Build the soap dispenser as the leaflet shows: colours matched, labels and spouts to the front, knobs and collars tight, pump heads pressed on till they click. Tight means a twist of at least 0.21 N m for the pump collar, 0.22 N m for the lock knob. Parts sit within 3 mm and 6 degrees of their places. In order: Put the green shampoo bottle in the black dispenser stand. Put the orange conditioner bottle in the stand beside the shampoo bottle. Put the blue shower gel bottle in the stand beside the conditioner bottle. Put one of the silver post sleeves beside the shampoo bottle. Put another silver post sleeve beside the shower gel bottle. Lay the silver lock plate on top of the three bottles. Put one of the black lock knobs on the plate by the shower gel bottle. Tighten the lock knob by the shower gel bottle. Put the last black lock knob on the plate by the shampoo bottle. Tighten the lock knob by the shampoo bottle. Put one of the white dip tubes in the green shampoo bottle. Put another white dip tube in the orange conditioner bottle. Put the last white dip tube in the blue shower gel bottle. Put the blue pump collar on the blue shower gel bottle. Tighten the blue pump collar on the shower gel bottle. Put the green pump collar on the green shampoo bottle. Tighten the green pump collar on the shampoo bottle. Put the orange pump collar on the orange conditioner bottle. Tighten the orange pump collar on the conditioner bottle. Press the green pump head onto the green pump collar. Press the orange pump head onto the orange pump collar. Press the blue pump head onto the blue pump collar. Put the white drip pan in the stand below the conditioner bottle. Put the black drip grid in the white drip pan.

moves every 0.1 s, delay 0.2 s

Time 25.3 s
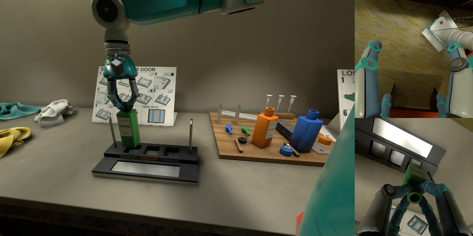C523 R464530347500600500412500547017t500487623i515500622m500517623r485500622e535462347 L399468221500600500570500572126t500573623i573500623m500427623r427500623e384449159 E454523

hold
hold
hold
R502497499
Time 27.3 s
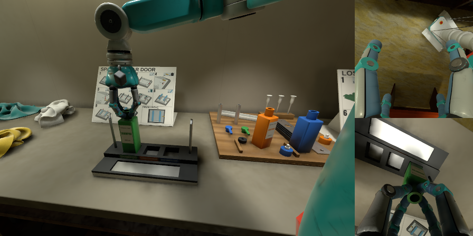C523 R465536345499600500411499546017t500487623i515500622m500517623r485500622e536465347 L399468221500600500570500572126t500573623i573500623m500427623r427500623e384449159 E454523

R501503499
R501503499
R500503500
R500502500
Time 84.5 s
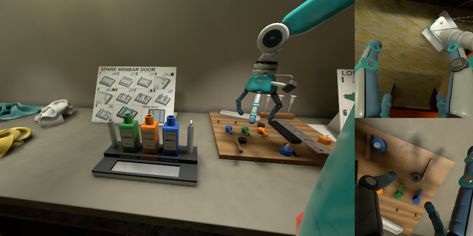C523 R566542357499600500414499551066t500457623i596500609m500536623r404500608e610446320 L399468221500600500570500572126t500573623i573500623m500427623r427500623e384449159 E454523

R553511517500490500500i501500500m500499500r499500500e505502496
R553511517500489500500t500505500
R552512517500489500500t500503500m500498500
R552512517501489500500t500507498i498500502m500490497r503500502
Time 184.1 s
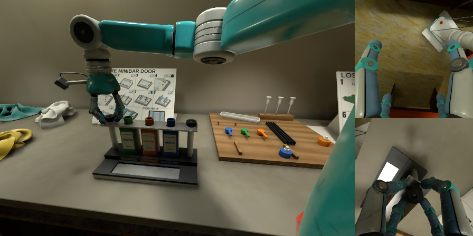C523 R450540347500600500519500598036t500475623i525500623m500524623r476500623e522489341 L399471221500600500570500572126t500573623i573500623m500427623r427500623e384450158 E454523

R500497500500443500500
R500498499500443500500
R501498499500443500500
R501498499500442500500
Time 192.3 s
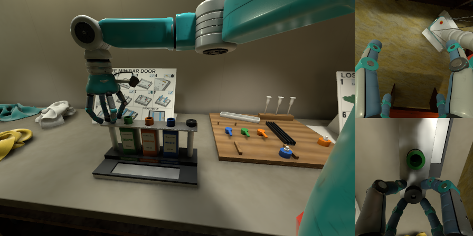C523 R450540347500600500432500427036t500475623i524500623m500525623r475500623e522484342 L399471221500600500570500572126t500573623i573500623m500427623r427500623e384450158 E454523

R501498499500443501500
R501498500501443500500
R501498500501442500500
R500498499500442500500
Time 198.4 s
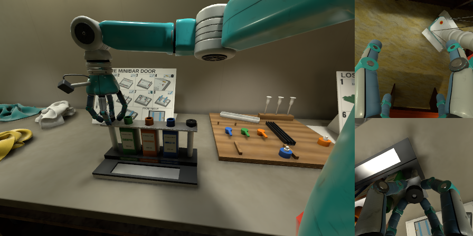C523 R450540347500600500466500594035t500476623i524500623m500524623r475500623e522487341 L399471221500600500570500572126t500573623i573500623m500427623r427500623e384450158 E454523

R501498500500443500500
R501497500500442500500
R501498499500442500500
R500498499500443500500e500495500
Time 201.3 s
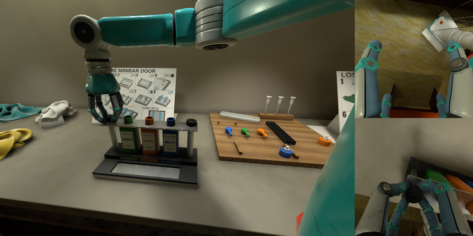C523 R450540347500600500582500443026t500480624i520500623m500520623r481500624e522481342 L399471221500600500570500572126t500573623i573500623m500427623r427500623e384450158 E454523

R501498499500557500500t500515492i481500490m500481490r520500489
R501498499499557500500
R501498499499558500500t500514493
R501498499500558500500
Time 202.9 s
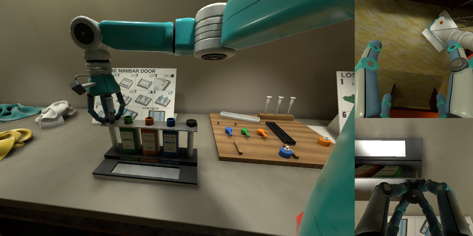C523 R450541347501600500447500585022t500482623i518500623m500518622r482500623e522487341 L399471221500600500570500572126t500573623i573500623m500427623r427500623e384450158 E454523

R501498499500558500500
R501498499500557500500
R501498499500557500500
R501498499501558500500
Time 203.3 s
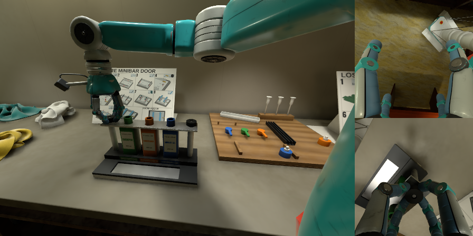C523 R450541347500600500530500596023t500482623i518500623m500518622r482500623e522488341 L399471221500600500570500572126t500573623i573500623m500427623r427500623e384450158 E454523

R501498499500500500500
hold
hold
hold
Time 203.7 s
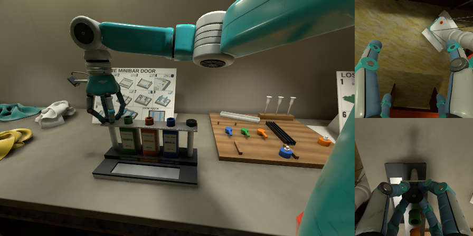C523 R450541347500600499572500569022t500482623i519500623m500518622r483500623e522490340 L399471221500600500570500572126t500573623i573500623m500427623r427500623e384450158 E454523

hold
R501498499500503500500
R501498499501518500500
R501498499501532500500
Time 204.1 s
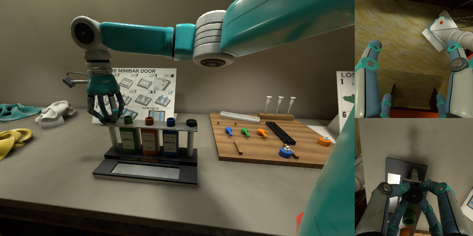C523 R450541347500600499566500575022t500482623i518500623m500518622r483500623e522490340 L399471221500600500570500572126t500573623i573500623m500427623r427500623e384450158 E454523

R501498499500524500500
R501498499500510500500
hold
hold
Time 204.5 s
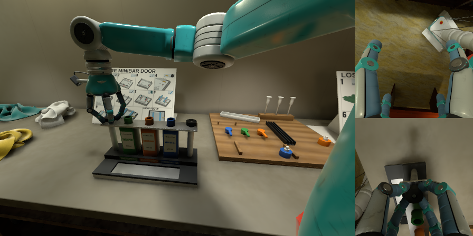C523 R450541347500600500586500551023t500482623i519500623m500518623r482500623e522491340 L399471221500600500570500572126t500573623i573500623m500427623r427500623e384450158 E454523

Rt500510495i485500493m500485493r515500492
R501499499t500504499i495500498m500495498r505500498
Rt500499500i501500500m500501500r499500500
Rt500498500i502500500m500502500r498500500
Rt500497500i502500500m500503500r497500500
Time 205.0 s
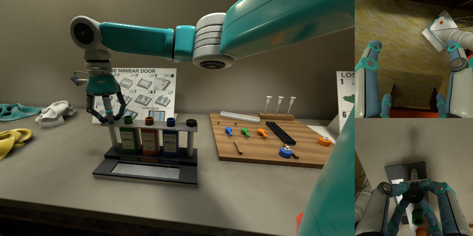C523 R450541347500600500586500550024t500482623i519500623m500519623r482500623e522491340 L399471221500600500570500572126t500573623i573500623m500427623r427500623e384450158 E454523

Rt500496500i503500500m500503500r496500500
Rt500493500i506500500m500506500r493500500
Rt500492500i507500500m500504500
Rt500493500i507500500m500503500r496500500
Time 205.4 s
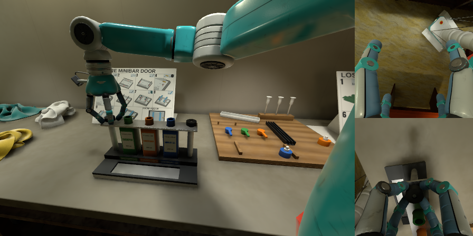C523 R450541347500600500587500549029t500479623i522500623m500522623r480500623e522491340 L399471221500600500570500572126t500573623i573500623m500427623r427500623e384450158 E454523

Rt500497500
Rt500501500
R500498500
R500497500t500502500
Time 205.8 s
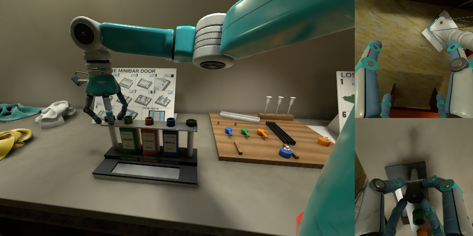C523 R450541347500600500587500549042t500471623i529500623m500526623r474500623e522492340 L399471221500600500570500572126t500573623i573500623m500427623r427500623e384450158 E454523

R501494500
R501490499i497500500
R501485499e501492502
R501481499i497500500e500488503
R500481499
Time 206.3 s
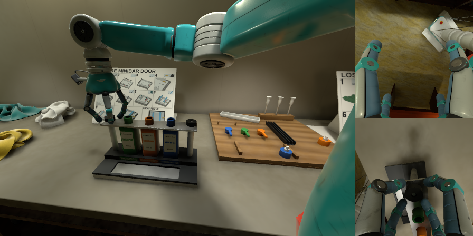C523 R450539347500600500587500549040t500473623i530500623m500526623r474500623e522491340 L399471221500600500570500572126t500573623i573500623m500427623r427500623e384450158 E454523

R501484500
R501486500
R501488499
R500492499
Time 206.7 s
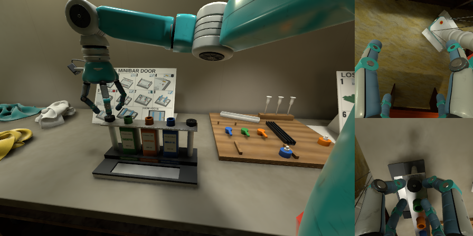C523 R450532347500600500587500549040t500473623i527500623m500526623r473500623e522486341 L399471221500600500570500572126t500573623i573500623m500427623r427500623e384450158 E454523

hold
hold
hold
B501500503
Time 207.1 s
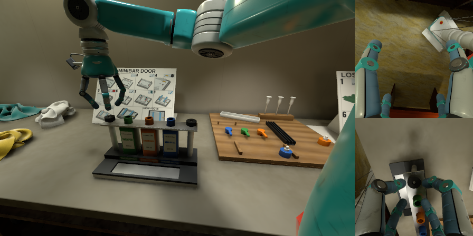C523 R450529347500600500587500549040t500473623i527500623m500526623r473500623e521485341 L399471221500600500570500572126t500573623i573500623m500427623r427500623e384450158 E454523

B502500511
B505500524
L501499498 B508501537
R499498499 B510502545
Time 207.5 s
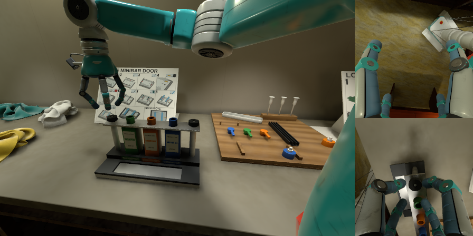C523 R450529347500600500587500549040t500473623i527500623m500526623r473500623e523485341 L399471221500600500570500572126t500573623i573500623m500427623r427500623e383450159 E454523

R498499500 B512504552
R499499499500499500500 L500498499 B514506558
B515508559
B516510556
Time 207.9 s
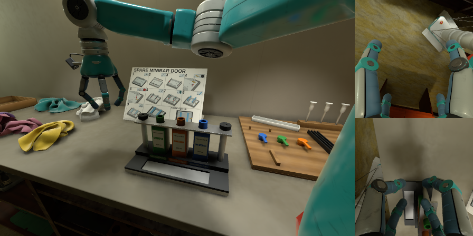C523 R450529347500600500587500549040t500473623i527500623m500526623r473500623e521485341 L399471221500600500570500572126t500573623i573500623m500427623r427500623e384450158 E454523

L500499500 B515513554
B515515554
B514518551
B513521545
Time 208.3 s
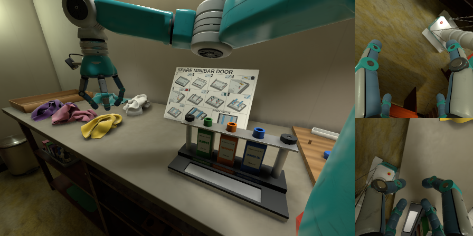C523 R450529347500600500587500549040t500473623i527500623m500526623r473500623e525485340 L399471221500600500570500572126t500573623i573500623m500427623r427500623e383450161 E454523

B511523539
B508525531
B506528520
L501498500 B504530508
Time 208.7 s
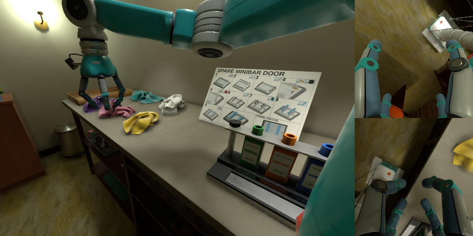C523 R450529347500600500587500549040t500473623i527500623m500526623r473500623e524485340 L399471221500600500570500572126t500573623i573500623m500427623r427500623e383450160 E454523

R502498500 B501531497
B499531493
hold
hold
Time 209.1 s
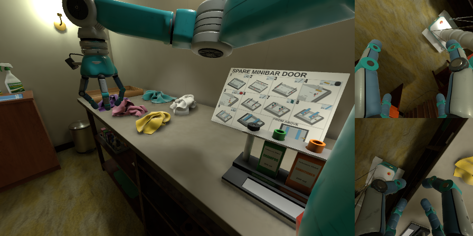C523 R450529347501600500587500549040t500473623i527500623m500526623r473500623e521485341 L399471221500600500570500572126t500573623i573500623m500427623r427500623e384450157 E454523

hold
hold
hold
hold
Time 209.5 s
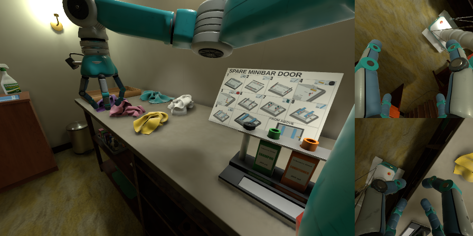C523 R450529347500600500587500549040t500473623i527500623m500526623r473500623e521485341 L399471221500600500570500572126t500573623i573500623m500427623r427500623e384450158 E454523

hold
hold
L500499500
L500499500 B499500500
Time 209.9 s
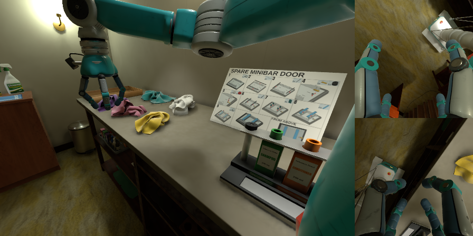C523 R450529347500600500587500549040t500473623i527500623m500526623r473500623e521485341 L399471221500600500570500572126t500573623i573500623m500427623r427500623e384450158 E454523

B490500503
B477500507
B463500515
B453497530
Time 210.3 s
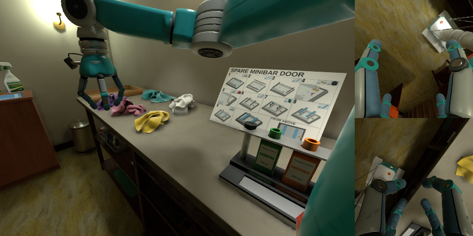C524 R450530346500600500587500550040t500473623i527500623m500526623r473500623e522485340 L399471221500600500570500572126t500573623i573500623m500427623r427500623e385449157 E454523

R501497497 B447498530
L501499498 B446498529
B450499529
B459499526
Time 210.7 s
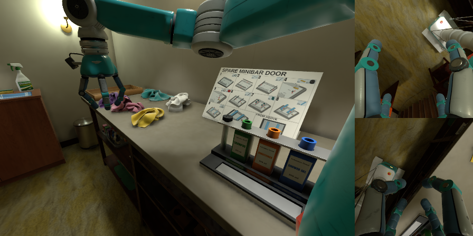C523 R450529347500600500587500549040t500473623i527500623m500526623r473500623e520485343 L399471221500600500570500572126t500573623i573500623m500427623r427500623e381450161 E454523

R499499500 B472500523
B486500517
R498501503 L497500504 B492500504
B488500483
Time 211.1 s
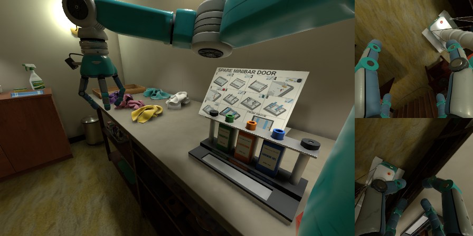C523 R450529347500600500587500549040t500473623i527500623m500526623r473500623e520485342 L399471220499600500570500572126t500573623i573500623m500427623r427500623e382450160 E454523

B481500462
R506495497 L506496496 B475499451
R503497498 L502498498 B471498439
L499499502 B469497428
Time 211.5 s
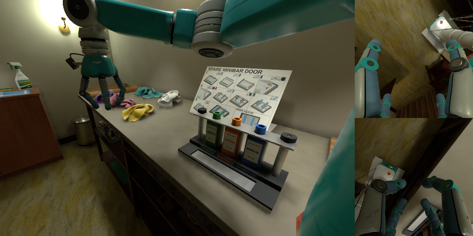C523 R450529347500600500587500549040t500473623i527500623m500526623r473500623e519485342 L399471221500600500570500572126t500573623i573500623m500427623r427500623e384450157 E454523

B469497423
R501498500 B471495425
L500499498 B475493430
B481491436
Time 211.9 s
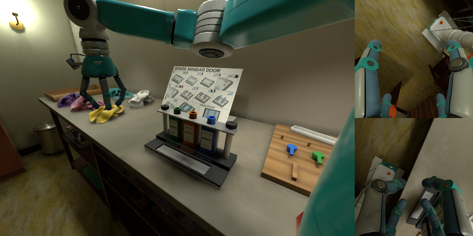C523 R450529347500600500587500549040t500473623i527500623m500526623r473500623e518485343 L399471221500600500570500572126t500573623i573500623m500427623r427500623e383450158 E454523

B489490449
hold
R498499500 L499499500
R498499498 L499499498
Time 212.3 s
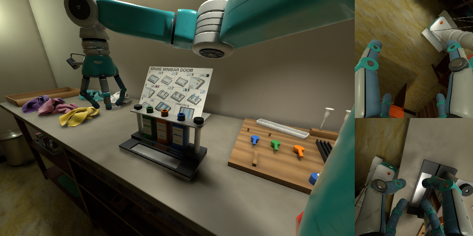C523 R450529347500600500587500549040t500473623i527500623m500526623r473500623e520485342 L399471221500600500570500572126t500573623i573500623m500427623r427500623e384450157 E454523

R500497497 L501498496
hold
hold
hold
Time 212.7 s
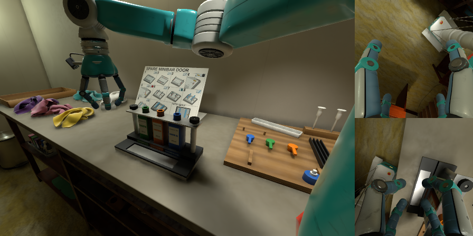C523 R450529347500600500587500549040t500473623i527500623m500526623r473500623e521485341 L399471221500600500570500572126t500573623i573500623m500427623r427500623e384450158 E454523

hold
hold
hold
R514499502t500502500i498500500m500498500r502500500 B500500500
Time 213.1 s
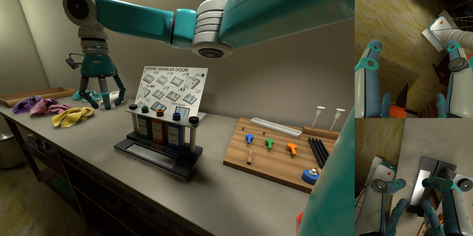C523 R450529347500600500587500549040t500473623i527500623m500526623r473500623e521485341 L399471221500600500570500572126t500573623i573500623m500427623r427500623e384450158 E454523

R529500505t500506498i492500497m500492497r508500497
R546498507t500502499i497500499m500497499r503500499
R552499508t500507498i491500497m500491497r509500497
R555501510t500498501i502500502m500503502r497500502 L499500500
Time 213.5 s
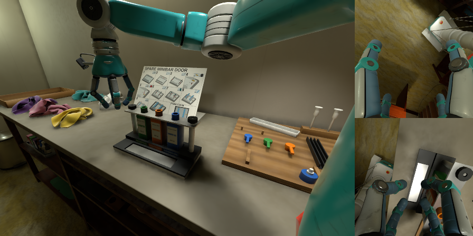C523 R458529348500600500587500549032t500477622i523500622m500522622r477500622e527486344 L399471221500600500570500572126t500573623i573500623m500427623r427500623e384450158 E454523

R557500510
R559499509m500505502r495500502 L502498498
R559499509e559490499
R558499509e558485495
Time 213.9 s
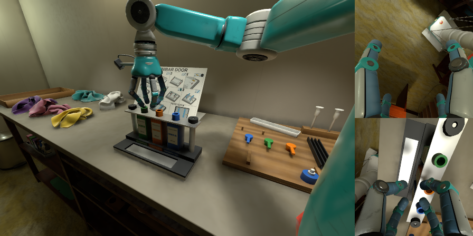C523 R483530352500600500587500549034t500476623i523500623m500523623r477500623e551487348 L399471221500600500570500572126t500573623i573500623m500427623r427500623e384450158 E454523

R558499510e556481491 L500498499
R559500510
R559499509
R559499509
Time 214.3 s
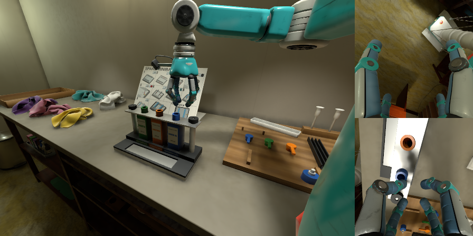C523 R505530356500600500587500549036t500475623i524500623m500524623r475500623e577481346 L399471221500600500570500572126t500573623i573500623m500427623r427500623e384450158 E454523

R559500509
R558500509
R559499509 L501499500
R559499510
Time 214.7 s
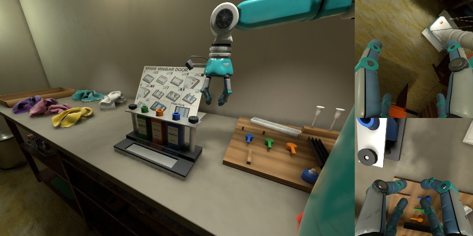C523 R534531361500600500587500549036t500475623i524500623m500524623r475500623e599467336 L399470221500600500570500572126t500573623i573500623m500427623r427500623e384450158 E454523

R558499510 L500498500
R558500510 L500498500
R558500510
R559499510
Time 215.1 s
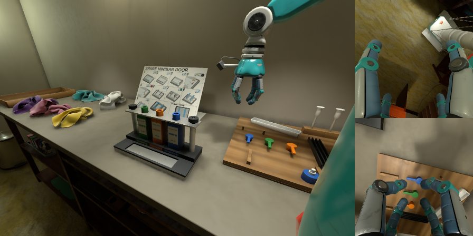C523 R560531365500600500587500549036t500475623i524500623m500524623r475500623e606444323 L399471221500600500570500572126t500573623i573500623m500427623r427500623e384450158 E454523

R559499510
R558500510
R558500509500499500500
R558500509
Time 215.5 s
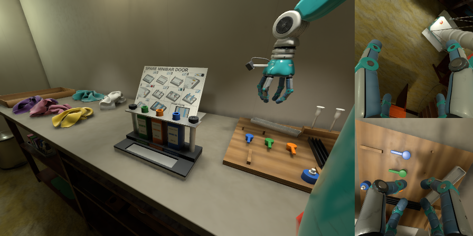C523 R582531369500600500587500549036t500475623i524500623m500524623r475500623e606435316 L399471221500600500570500572126t500573623i573500623m500427623r427500623e384450158 E454523

R558500509
R558500509
R558500510
R556500510
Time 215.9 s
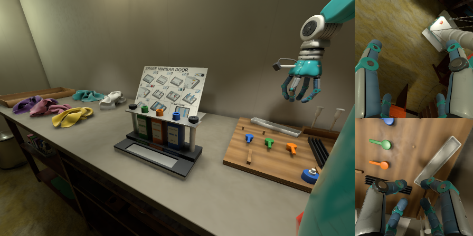C523 R611532374500600500587500549036t500475623i524500623m500524623r475500623e608436315 L399471221500600500570500572126t500573623i573500623m500427623r427500623e384450158 E454523

R554500509
R543500507
R531499505501500500500
R517499502
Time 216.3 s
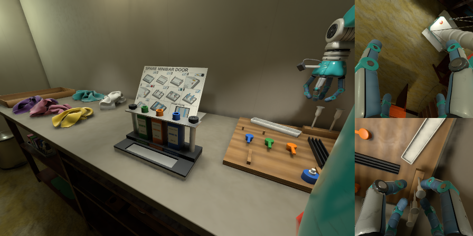C523 R635532378500600500587500549036t500475623i524500623m500524623r475500623e610444318 L399471221500600500570500572126t500573623i573500623m500427623r427500623e384450158 E454523

hold
R500498500
hold
R500500500
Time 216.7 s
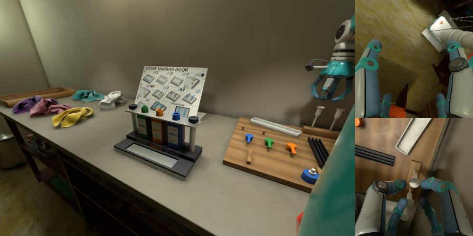C523 R641533379500600500587500549036t500475623i524500623m500524623r475500623e610448321 L399471221500600500570500572126t500573623i573500623m500427623r427500623e384450158 E454523

R500507501
R500515501
R500518501
R500517501
